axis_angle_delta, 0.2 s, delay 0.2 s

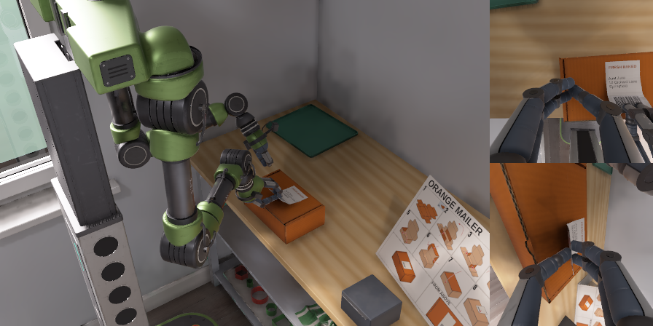R 442 -17 118, 79 5 -62, 61 5 79, 0, tips 0 -7 145, 12 6 146, -12 5 147. L 487 101 156, 34 3 -94, -8 -99 -6, 0, tips 0 4 145, 12 -4 146, -12 -5 146. Base. Camera -259 -1206 1296, 36 71 -60, 87 -49 -6

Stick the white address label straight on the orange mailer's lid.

right position: 0.0 -0.1 0.0; thumb: 0.0 1.1 -0.5; index: 0.0 -1.0 -0.5; middle: 0.0 -1.2 -0.6
left position: 1.2 -2.9 -0.6; rotation: -0.73 0.10 0.68 2.9; thumb: 0.0 -0.2 -0.1; index: 0.0 0.2 -0.1; middle: 0.0 0.1 0.0
base: 0.0 0.0 0.0
